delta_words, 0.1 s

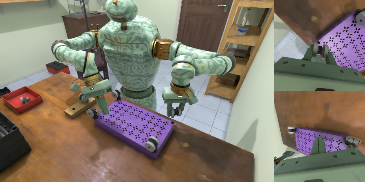R -128 420 458, 32 88 -36, -88 42 24, 0. L 158 442 470, -1 100 0, -100 -1 -7, 36. Base. Camera 549, 0 57 82, 100 0 0

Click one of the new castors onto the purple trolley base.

R right 0 tipaway 0 open 5 L left 1 down 8 near 1 tipaway 0 close 10 B500500500
